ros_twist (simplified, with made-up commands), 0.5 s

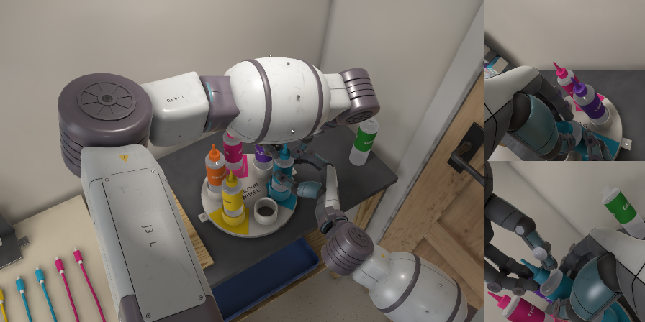R 678 11 936, 73 66 -20, 67 -74 -1, 39, tips 22 29 153, 34 89 154, 9 88 154. L 691 18 990, 0 -1 -100, -42 -91 1, 20, tips 21 -36 153, 34 -76 155, 10 -78 156. Base. Camera 129 215 1757, 58 -10 -81, -18 -98 -1

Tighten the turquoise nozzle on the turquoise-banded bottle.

right_twist: {linear: {x: 0.000, y: 0.000, z: 0.000}, angular: {x: 0.00, y: 0.00, z: 0.00}}
right_gripper: {position: 0.024}
right_thumb: {thumb_x: 0.000, thumb_y: 0.000, thumb_z: 0.000}
right_index: {index_x: 0.000, index_y: 0.000, index_z: 0.000}
right_middle: {middle_x: 0.000, middle_y: 0.000, middle_z: 0.000}
left_twist: {linear: {x: -0.001, y: -0.001, z: -0.001}, angular: {x: -0.01, y: -0.01, z: -0.84}}
left_gripper: {position: 0.000}
left_thumb: {thumb_x: 0.007, thumb_y: -0.071, thumb_z: -0.029}
left_index: {index_x: -0.004, index_y: 0.034, index_z: -0.013}
left_middle: {middle_x: -0.003, middle_y: 0.031, middle_z: -0.017}
cmd_vel: {linear: {x: 0.000, y: 0.000}, angular: {z: 0.000}}
